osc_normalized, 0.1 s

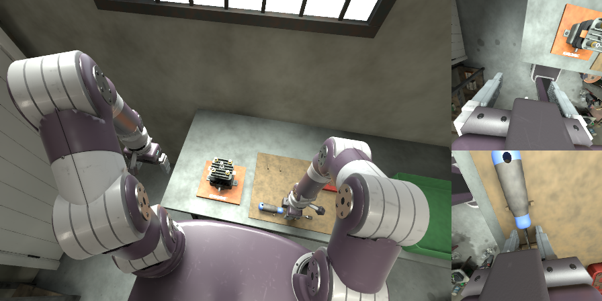R 332 -189 827, 0 0 -100, 100 -2 0, 36. L 300 333 1084, -1 0 -100, 0 -100 0, 94. Base. Camera 11 15 1720, 54 11 -84, 21 -98 0

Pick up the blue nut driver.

[0.003, 0.001, -0.002, 0.000, 0.000, 0.000, 0.23, 0.000, 0.000, 0.000, 0.000, 0.000, 0.000, -1.00, 0.000, 0.000, 0.000]
